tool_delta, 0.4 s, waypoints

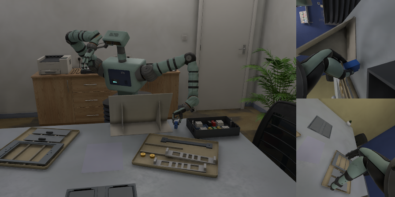R -357 293 1505, 0 100 0, -39 0 -92, 81, tips 13 -10 103, 18 89 104, 3 90 105. L 193 692 1564, -16 77 -62, 97 0 -25, 8, tips 16 -26 104, 15 -55 105, 5 -38 53. Base. Camera 742, 0 31 95, 100 0 0

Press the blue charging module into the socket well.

R500500500 L503499504500500500492t501477491i502522491m500500500 B500500500
